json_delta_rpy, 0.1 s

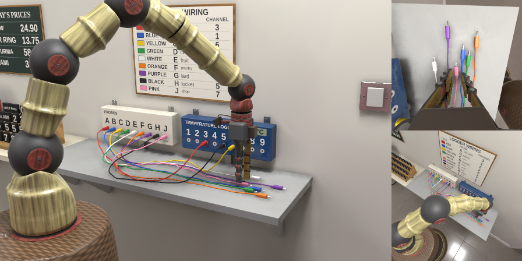R 525 -333 38, 0 0 -100, -100 -5 0, 22. Base. Camera -637 -837 549, 83 48 -28, 49 -87 -3

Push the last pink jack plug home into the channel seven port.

{"arm": {"position": {"x": 0.0, "y": -0.1, "z": -4.2}}}
